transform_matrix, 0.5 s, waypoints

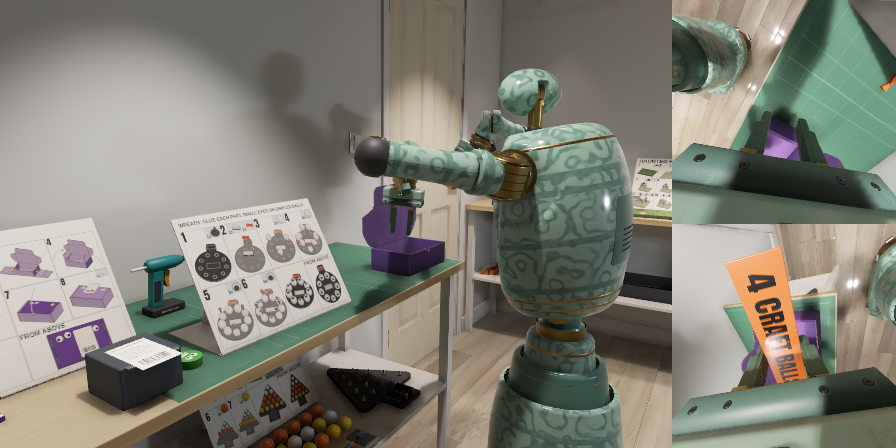R 407 -187 1080, 45 16 -88, -89 0 -45, 41. L 402 187 962, 8 0 -100, 94 34 8, 35. Base. Camera -366 1435 1249, 62 -77 -18, -78 -63 -1
right matrix: 0.076 -0.891 0.448 0.407 -0.987 -0.003 0.161 -0.187 -0.142 -0.454 -0.880 1.080; gripper: 0.041
left matrix: -0.341 0.936 0.083 0.402 0.940 0.342 -0.001 0.187 -0.030 0.077 -0.997 0.962; gripper: 0.035
base: 0.000 0.000 0.000

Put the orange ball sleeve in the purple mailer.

right matrix: 0.014 -0.995 0.095 0.444 -0.988 0.001 0.152 -0.030 -0.151 -0.096 -0.984 0.973; gripper: 0.039
left matrix: -0.341 0.936 0.083 0.402 0.940 0.342 -0.002 0.187 -0.030 0.078 -0.997 0.962
